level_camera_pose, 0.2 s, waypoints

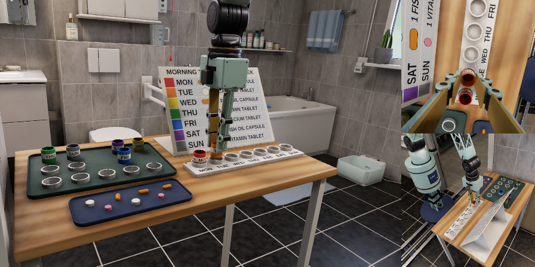R 66 278 816, 0 100 0, 50 0 -86, 34. Camera 356, 2 30 95, 100 -6 0
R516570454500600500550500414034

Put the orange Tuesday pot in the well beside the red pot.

R516574454500600500550500414026
